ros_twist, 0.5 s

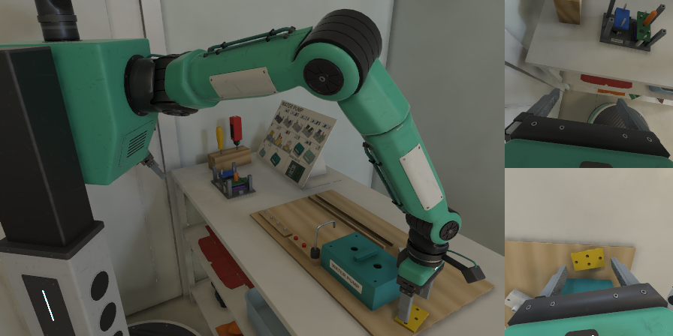R -49 -786 52, 0 0 -100, -79 61 1, 84. L 450 35 96, 33 -41 -85, -78 -62 0, 110. Base. Camera -644 -571 610, 90 19 -40, 20 -98 -3

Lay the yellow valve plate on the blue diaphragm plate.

right_twist: {linear: {x: 0.000, y: 0.001, z: -0.012}, angular: {x: 0.00, y: 0.00, z: 0.00}}
right_gripper: {position: 0.084}
left_twist: {linear: {x: 0.000, y: 0.000, z: 0.000}, angular: {x: 0.00, y: 0.00, z: 0.00}}
left_gripper: {position: 0.110}
cmd_vel: {linear: {x: 0.000, y: 0.000}, angular: {z: 0.000}}
